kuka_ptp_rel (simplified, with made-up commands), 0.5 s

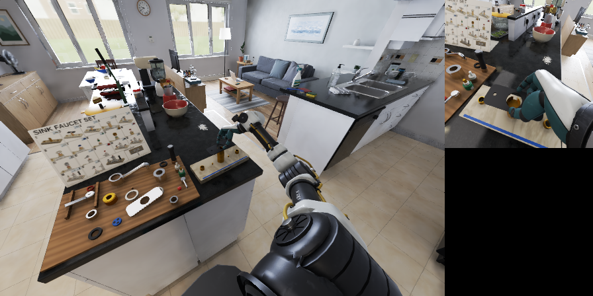R joints 26 55 80 78 -70 9, 530 -481 144, 8 50 -86, 99 -13 2, 28, tips 15 16 124, 16 72 126, 6 46 63, -10 43 56, -22 41 51. Torso joints 419. Base. Head -42 38. Camera 58 -64 624, 58 -52 -63, -67 -74 0

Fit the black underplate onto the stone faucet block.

PTP_REL {A1 -1.38, A2 -0.10, A3 -0.76, A4 1.32, A5 1.78, A6 -0.72}
GRIP(12.5)
